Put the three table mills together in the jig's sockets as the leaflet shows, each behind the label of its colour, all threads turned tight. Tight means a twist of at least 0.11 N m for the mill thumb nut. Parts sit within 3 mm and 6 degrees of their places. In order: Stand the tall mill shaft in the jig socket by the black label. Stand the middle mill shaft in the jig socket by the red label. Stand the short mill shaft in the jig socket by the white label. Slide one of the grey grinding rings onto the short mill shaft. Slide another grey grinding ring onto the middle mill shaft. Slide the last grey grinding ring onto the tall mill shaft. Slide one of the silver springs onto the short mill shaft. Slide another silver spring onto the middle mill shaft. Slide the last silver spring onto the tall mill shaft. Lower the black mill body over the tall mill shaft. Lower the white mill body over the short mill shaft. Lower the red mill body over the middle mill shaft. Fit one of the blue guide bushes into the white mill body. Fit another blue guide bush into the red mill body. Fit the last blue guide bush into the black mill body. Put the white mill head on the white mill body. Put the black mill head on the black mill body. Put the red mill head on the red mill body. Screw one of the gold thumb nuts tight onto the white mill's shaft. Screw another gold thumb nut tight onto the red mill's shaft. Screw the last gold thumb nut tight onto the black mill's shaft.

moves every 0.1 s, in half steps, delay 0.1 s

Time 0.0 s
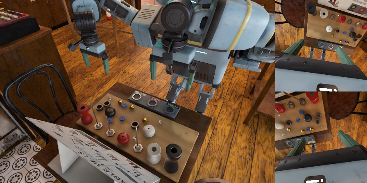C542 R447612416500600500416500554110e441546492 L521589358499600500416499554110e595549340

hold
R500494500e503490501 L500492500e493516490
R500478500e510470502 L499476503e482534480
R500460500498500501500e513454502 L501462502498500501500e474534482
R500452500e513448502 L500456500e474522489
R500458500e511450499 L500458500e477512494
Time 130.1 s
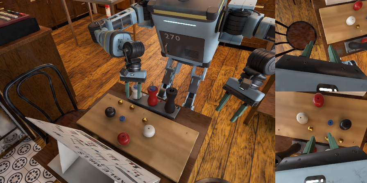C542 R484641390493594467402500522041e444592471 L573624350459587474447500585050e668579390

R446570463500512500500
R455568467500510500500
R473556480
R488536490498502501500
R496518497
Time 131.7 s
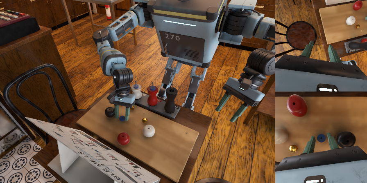C542 R472664382490594468405500530041e447601470 L573624350459587474447500585050e668579390

R500500500500500500460
hold
hold
hold
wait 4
R500486500
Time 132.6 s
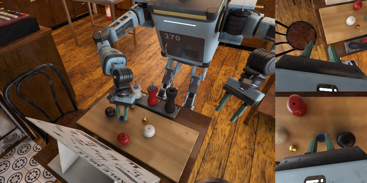C542 R472664382490594468405500530026e447601470 L573624350459587474447500585050e668579390

R503468501
R516442505e493464495
R534426509
R551420511
R566426512
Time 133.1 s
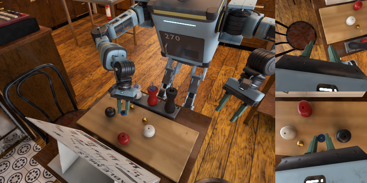C542 R476652383490594467405500530026e446595469 L573624350459587474447500585050e668579390

R574430515
R577434518
R580438518
R582442517e530464468
R584444516
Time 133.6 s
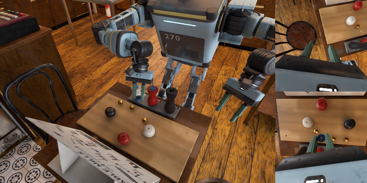C542 R496633387490594467405500530026e451587463 L573624350459587474447500585050e668579390

R585446518
R586448520
R587450519
R585460518
R579472517
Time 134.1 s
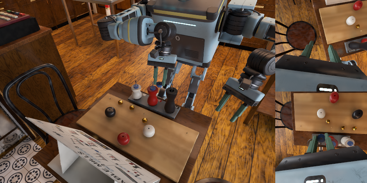C542 R519618392490594468405500530026e462578453 L573624350459587474447500585050e668579390

R556492511e535486481
R528510505
R511510503
hold
R500500500
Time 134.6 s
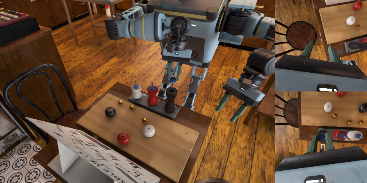C542 R532616395490594468405500530026e470576448 L573624350459587474447500585050e668579390

hold
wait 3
R497508499
R497516499
R500520500
R500520500
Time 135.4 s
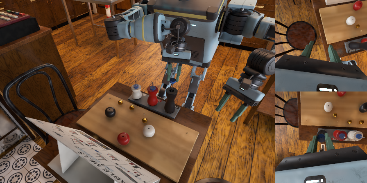C542 R532618395490594468405500530026e470577449 L573624350459587474447500585050e668579390

R500532500
R498544501
R498544501
R500536500
R500526500
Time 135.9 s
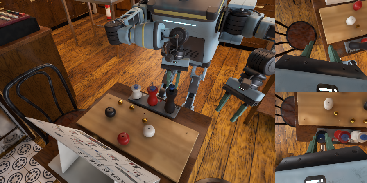C542 R532627395490594468405500530026e469582449 L573624350459587474447500585050e668579390

R498518501
R500510500
R500504500
hold
hold
R500502500500500500512
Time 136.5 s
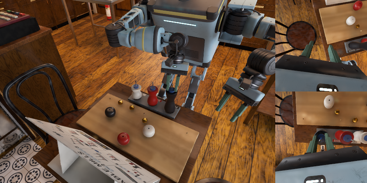C542 R532631395490594468405500530026e469585449 L573624350459587474447500585050e668579390

hold
hold
hold
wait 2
R500488500
R495478496500498500506
